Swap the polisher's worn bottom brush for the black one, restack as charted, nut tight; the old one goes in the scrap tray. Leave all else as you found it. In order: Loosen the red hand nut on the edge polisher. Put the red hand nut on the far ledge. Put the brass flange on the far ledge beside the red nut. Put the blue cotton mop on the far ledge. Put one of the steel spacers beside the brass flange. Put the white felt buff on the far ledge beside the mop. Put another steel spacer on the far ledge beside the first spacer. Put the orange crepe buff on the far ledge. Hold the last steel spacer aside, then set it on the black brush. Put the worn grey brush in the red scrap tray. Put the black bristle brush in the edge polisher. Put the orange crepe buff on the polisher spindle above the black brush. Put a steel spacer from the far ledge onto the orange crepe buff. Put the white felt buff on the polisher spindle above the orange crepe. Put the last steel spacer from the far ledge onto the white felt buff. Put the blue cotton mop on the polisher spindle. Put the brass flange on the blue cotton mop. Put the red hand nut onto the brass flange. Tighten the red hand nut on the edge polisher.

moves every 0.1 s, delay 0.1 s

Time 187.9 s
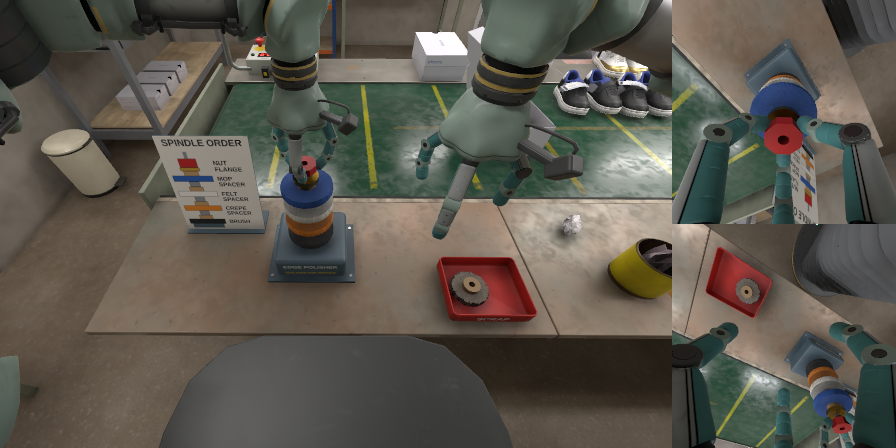C550 R540571321500600500400500499113t500435647i556532647m444532647e605534307 L485582351500600500480500402036t500525645i522486645m478486645e424515316 E500550

hold
hold
hold
L499499499t500478489i471518482m529517482
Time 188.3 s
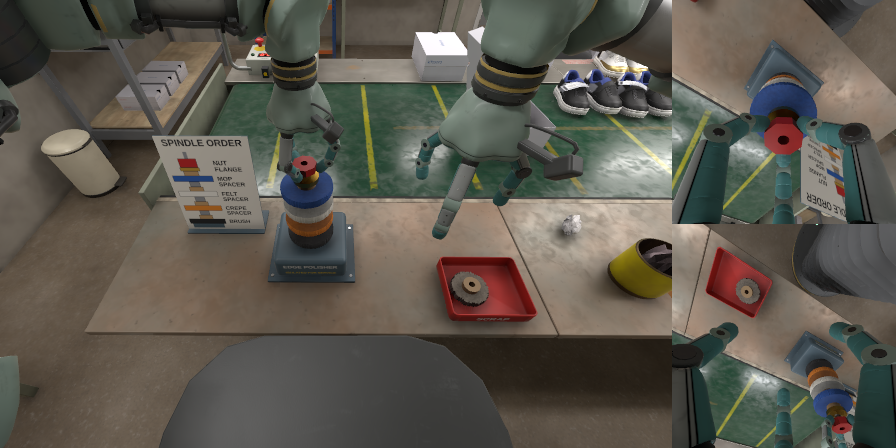C550 R540571321500600500400500499113t500435647i556532647m444532647e605534307 L485582351500600500459500409036t500525645i522487645m478486645e425515316 E500550

L499498498500498499500t500492497i489507496m511506496
L499498498500496499500t500501500i501500500m499500500
L499499498500490500500t500502500i501499500m498499500
L500499498500471500500t500503500i502498500m498499500
L500499499500449500500m498499500
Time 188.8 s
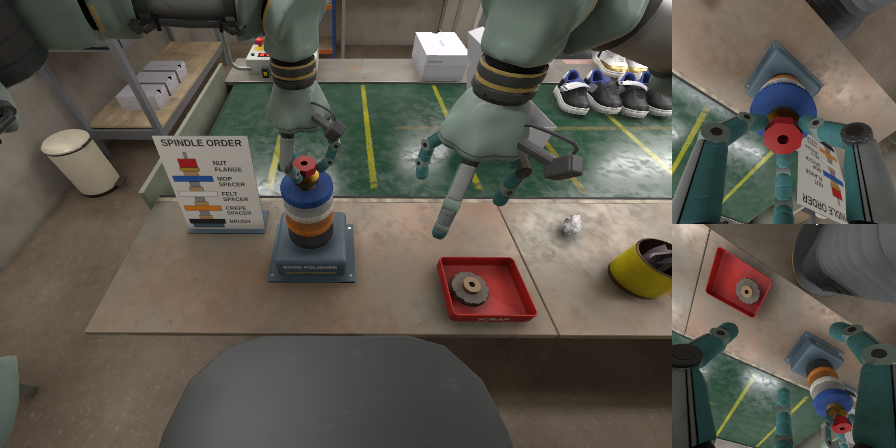C550 R540571321500600500400500499113t500435647i556532647m444532647e605534307 L485582351500600500466500406041t500528645i525486646m476485645e424515315 E500550

L500498499500435500500e500509504
L499498499500430500500
L499499499500428500500t500501500i502499500m499500500
L499499499500428500500t500502501m498500501
